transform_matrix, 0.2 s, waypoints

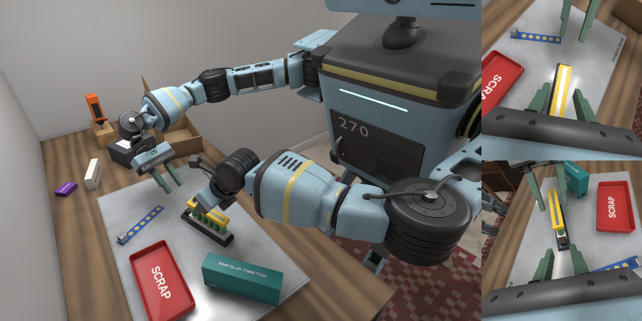R 575 -287 110, -20 68 -71, 96 28 0, 31. L 538 -165 108, 17 -55 -82, -96 -28 0, 46. Base. Camera 736 298 591, -46 -68 -57, -81 58 -3
right matrix: -0.203 0.959 -0.196 0.575 0.678 0.282 0.679 -0.287 0.707 0.004 -0.708 0.110; gripper: 0.031
left matrix: 0.228 -0.959 0.166 0.538 -0.785 -0.282 -0.552 -0.165 0.576 -0.004 -0.817 0.108; gripper: 0.046
base: 0.000 0.000 0.000

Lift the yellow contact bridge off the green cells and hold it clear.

right matrix: -0.201 0.960 -0.197 0.575 0.679 0.281 0.678 -0.287 0.706 0.002 -0.708 0.110
left matrix: 0.229 -0.959 0.167 0.539 -0.784 -0.283 -0.553 -0.166 0.577 -0.005 -0.816 0.093
